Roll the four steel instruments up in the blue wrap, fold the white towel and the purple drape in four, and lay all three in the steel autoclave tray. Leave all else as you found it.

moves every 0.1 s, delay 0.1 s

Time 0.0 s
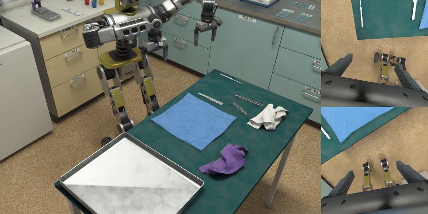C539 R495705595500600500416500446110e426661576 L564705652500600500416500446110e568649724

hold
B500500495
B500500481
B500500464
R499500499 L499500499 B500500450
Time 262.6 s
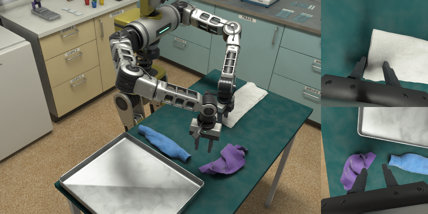C539 R544726466501600501405500530039e475651476 L578752541508599510565487575044e587664598

L500504501
hold
L501504501500500500496
hold
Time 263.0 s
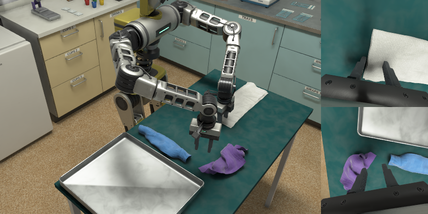C539 R544726466501600500405500530039e475651476 L578752541508599509565488575041e587664598

L501504501501500499494
L501504501502500499500
L501503502502500499496
L501504502
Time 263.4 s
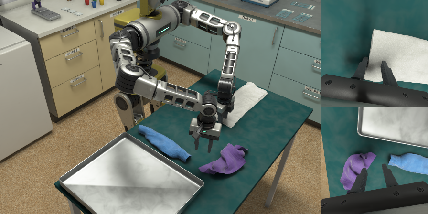C539 R544726466501600501405500530039e475651476 L578752541509599510565487575031e587664598

L501504502502500498495
hold
L502504502502500499495
hold
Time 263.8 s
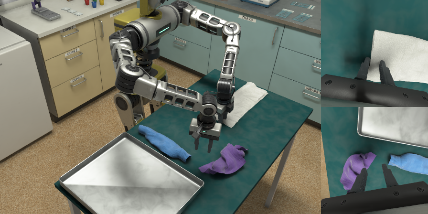C539 R544726466501600500405500530039e475651476 L578752541510599511565485575021e586664597

L502503502501500498496
L502503502502500498500
L502503502502500499495
hold
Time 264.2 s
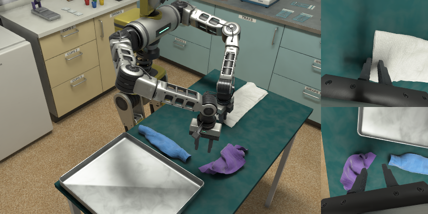C539 R544726466501600501405500530039e475651476 L578752541511599513564483575013e585664596

L501503502501499499496
L501503502502499498500
L501503502502500499497
hold
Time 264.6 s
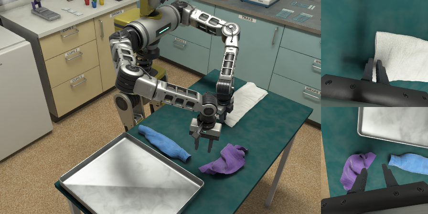C539 R544726466501600500405500530039e475651476 L578752541513598514564481575008e585664595

L501504501501500499500
hold
L501503501501500500497
L501503501501500500500
